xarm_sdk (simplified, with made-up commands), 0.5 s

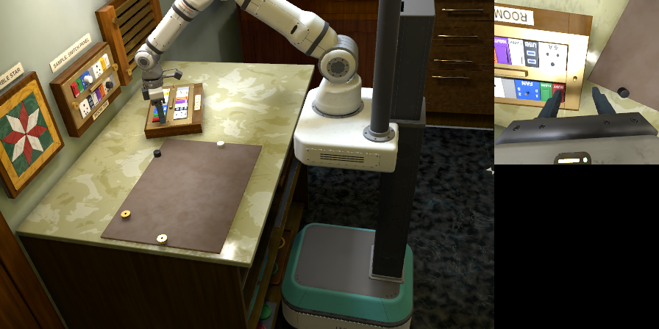R 669 51 88, 0 0 -100, -50 86 0, 58. Base. Camera -88 1347 940, 27 -75 -60, -96 -26 -9
arm.set_servo_cartesian([668.6, 51.2, 87.9, -179.8, 0.1, -149.8])
arm.set_gripper_position(445)
base.move(0.0, 0.0, 0.0)

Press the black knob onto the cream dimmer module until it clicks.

arm.set_servo_cartesian([645.4, 169.2, 65.9, -179.8, 0.4, -140.1])
arm.set_gripper_position(314)
base.move(0.1, 0.0, 0.0)
